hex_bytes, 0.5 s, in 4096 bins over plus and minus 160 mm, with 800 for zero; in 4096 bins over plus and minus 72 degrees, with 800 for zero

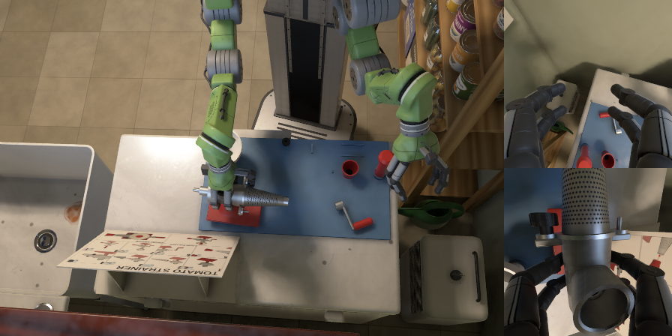R -202 1282 388, -4 97 -23, -14 -24 -96, 51, tips 18 -34 147, 18 33 147, -18 33 146, -18 -33 147. L 271 1085 330, 13 77 -63, -98 0 -20, 62, tips 19 39 146, 18 -39 146, -18 -39 146, -18 39 146. Base. Camera 1424, -9 94 34, 99 10 0

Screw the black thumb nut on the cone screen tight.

7F27C38897F98087D6B66800800800800800800800800800800800800800800800800800800827800800800800800800800800800800800800800800800
